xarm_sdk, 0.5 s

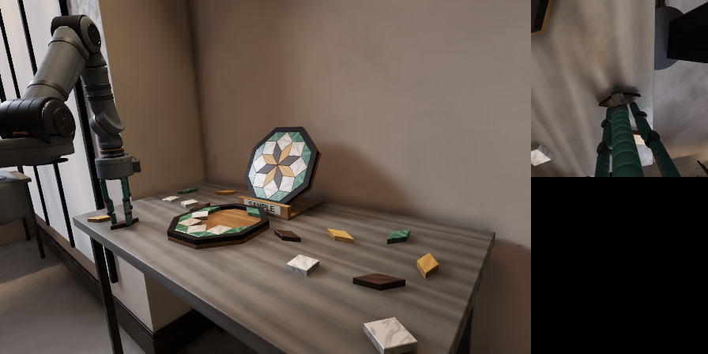R 395 115 23, 0 1 -100, -82 -58 0, 41. Base. Camera 76 -834 317, 70 68 -21, 69 -72 -6
arm.set_servo_cartesian([395.5, 114.7, 22.7, -179.8, 0.2, -54.8])
arm.set_gripper_position(274)
base.move(0.0, 0.0, 0.0)

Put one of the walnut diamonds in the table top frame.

arm.set_servo_cartesian([429.5, 65.6, 57.7, -179.9, -0.3, -50.1])
arm.set_gripper_position(255)
